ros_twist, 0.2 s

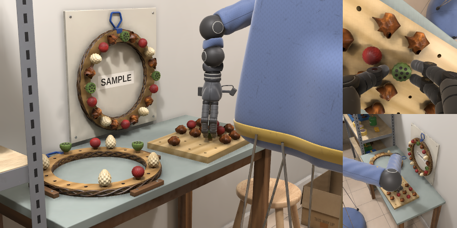R 587 -323 60, -1 2 -100, -50 87 3, 40, tips 0 -32 177, 15 30 178, -15 31 178. Base. Camera -429 1027 546, 65 -72 -25, -75 -67 0

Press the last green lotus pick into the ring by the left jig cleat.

twist: {linear: {x: 0.000, y: 0.000, z: 0.000}, angular: {x: 0.00, y: 0.00, z: 0.00}}
gripper: {position: 0.028}
thumb: {thumb_x: 0.000, thumb_y: 0.015, thumb_z: 0.000}
index: {index_x: 0.000, index_y: -0.012, index_z: 0.000}
middle: {middle_x: 0.000, middle_y: -0.014, middle_z: 0.000}
cmd_vel: {linear: {x: 0.000, y: 0.000}, angular: {z: 0.00}}
